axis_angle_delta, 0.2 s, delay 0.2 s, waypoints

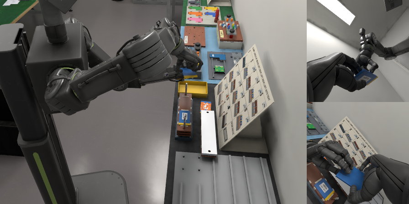R 494 -55 295, 0 0 -100, 100 -6 0, 27, tips 14 13 92, 13 67 92, 5 38 53, -8 36 47, -19 35 43. L 497 -23 287, -10 -99 12, -1 -12 -99, 20, tips 13 -24 105, 20 -57 105, 5 -55 106, -8 -34 56, -18 -33 50. Base. Camera 205 -932 899, 14 76 -63, 98 -18 -1

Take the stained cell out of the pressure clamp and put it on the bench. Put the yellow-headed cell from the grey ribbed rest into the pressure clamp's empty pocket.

right position: -0.1 -0.1 0.1; gripper: 1.3; thumb: 0.0 1.2 -0.4; index: 0.2 -1.3 -0.5; middle: 0.0 0.0 0.0; ring: 0.0 0.0 0.0; little: 0.0 0.0 0.1
left position: 0.0 0.0 0.0; gripper: 0.5; thumb: 0.0 -0.8 0.0; index: 0.0 0.8 0.0; middle: 0.0 1.0 0.0; ring: 0.0 0.1 0.0; little: 0.0 0.0 0.0
base: 0.0 0.0 0.0
